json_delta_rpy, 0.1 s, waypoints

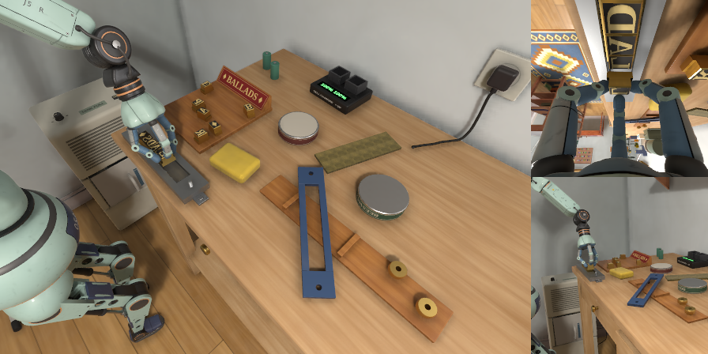R 358 -145 1045, 7 -43 -90, 92 -32 22, 21, tips 0 -23 146, 19 12 146, -8 4 142. Base. Camera 270 -696 1577, 36 52 -78, 82 -57 0

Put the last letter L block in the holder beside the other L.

{"arm": {"position": {"x": 0.0, "y": 6.2, "z": -2.9}, "rotation": {"roll": -1.0, "pitch": -0.5, "yaw": 1.5}, "grip": 0.04, "thumb": {"thumb_x": 0.0, "thumb_y": 7.7, "thumb_z": -3.4}, "index": {"index_x": -7.5, "index_y": -11.3, "index_z": -5.0}, "middle": {"middle_x": -0.6, "middle_y": 0.4, "middle_z": -0.2}}}
